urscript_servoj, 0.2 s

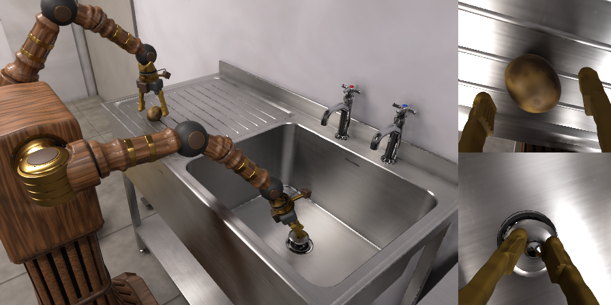R joints 94 3 -23 54 27 -15 8, 653 -425 65, 42 -27 -87, -53 -85 1, 18. L joints 150 -12 0 102 14 -48 26, 465 182 319, 0 0 -100, 50 -87 0, 91. Torso joints 299. Camera -10 -939 889, 50 68 -54, 80 -60 0
servoj([1.6464, 0.0581, -0.4012, 0.9436, 0.4694, -0.2614, 0.1419]) # right
rq_move(208) # right
servoj([2.6237, -0.2054, -0.0053, 1.7750, 0.2374, -0.8388, 0.4603]) # left
rq_move(23) # left
set_torso([0.299])

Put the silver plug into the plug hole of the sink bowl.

servoj([1.5731, 0.0750, -0.4140, 0.8292, 0.4736, -0.2998, 0.1638]) # right
rq_move(255) # right
servoj([2.5866, -0.2026, -0.0054, 1.7905, 0.2404, -0.7838, 0.4550]) # left
